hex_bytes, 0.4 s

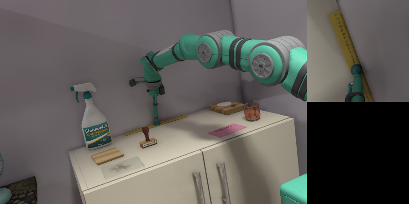R -64 405 1312, -11 95 30, -18 -32 93, 40. Camera 403, -4 22 97, 98 19 0

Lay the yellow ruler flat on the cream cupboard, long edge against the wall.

7FF8057DA800800800000
